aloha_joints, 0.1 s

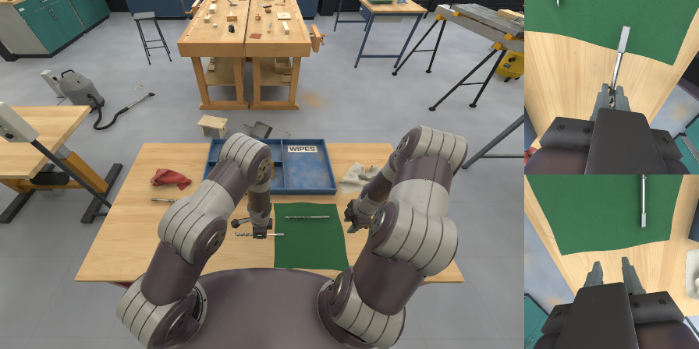R joints 28 34 30 105 1 10 -120, 357 -347 910, 1 0 -100, 100 1 1, 36. L joints -33 52 13 112 -1 3 -56, 338 8 867, -1 1 -100, -100 0 1, 14. Torso joints 803. Base. Head 0 52. Camera 18 -2 1672, 61 0 -79, 0 -100 0
[-0.577, 0.915, 0.220, 1.958, -0.022, 0.059, -0.973, 0.14, 0.489, 0.600, 0.528, 1.825, 0.020, 0.180, -2.088, 0.39, 0.803, 0.000, 0.000, 0.000, 0.000, 0.909]

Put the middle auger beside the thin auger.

[-0.674, 0.976, 0.164, 1.814, 0.007, 0.192, -0.905, 0.00, 0.489, 0.600, 0.528, 1.825, 0.024, 0.181, -2.091, 0.39, 0.803, 0.000, 0.000, 0.000, 0.000, 0.909]
